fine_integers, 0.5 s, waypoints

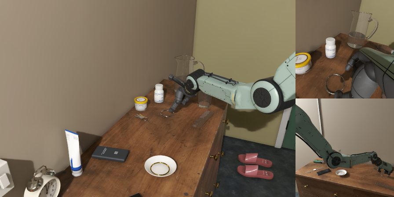R 650 -446 50, 45 4 -89, 9 -100 0, 43, tips 20 14 144, 20 99 145, 8 52 89, -13 48 79. Camera 309 627 612, 37 -83 -42, -91 -41 0
65012,-44631,5001,-30315,-1356,-7257,4293,1985,1360,14408,1969,9911,14482,776,5216,8917,-1331,4845,7944

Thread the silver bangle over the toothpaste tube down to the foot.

67516,-44498,975,-30360,-1031,-7266,4279,1810,1359,14404,1965,9911,14478,777,5216,8927,-1333,4844,7954
